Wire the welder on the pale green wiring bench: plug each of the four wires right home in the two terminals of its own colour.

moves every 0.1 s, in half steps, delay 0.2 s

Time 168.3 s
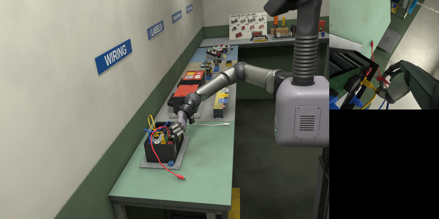C523 R488635498413542475528500404002t513528590i516546592m506538551r491537546e580600569

hold
hold
hold
hold
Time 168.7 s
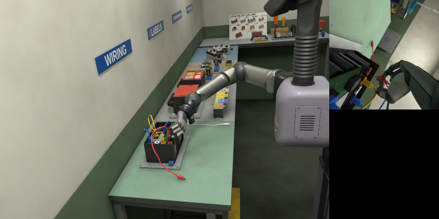C523 R488636498413542475528500404002t513528590i516546592m506538551r491537546e580600569

hold
hold
hold
hold
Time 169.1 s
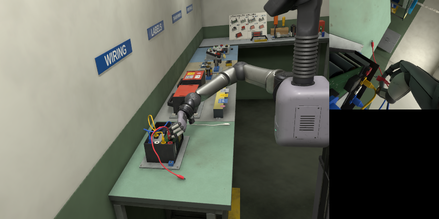C523 R488636498413542475528500404002t513528590i516546592m506538551r491537546e580600569

hold
R503504499496500500500
R503510499490500498500
R503514499
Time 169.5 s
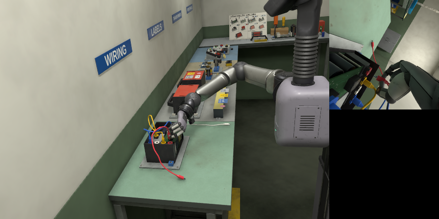C523 R488636498413542475528499404002t513528590i516546592m506538551r491537546e580600569

R501514498
R501512496
R501510496
R503508499
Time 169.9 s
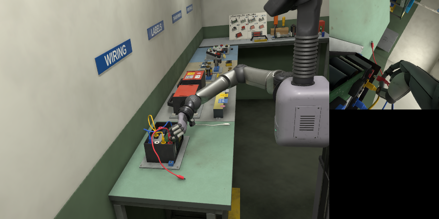C523 R488638498413541473528495404002t513528590i516546592m506538551r491537546e580603569

R504506501
R502506501
hold
R498504499500500494500t503514493i502487492m500500501r500499501
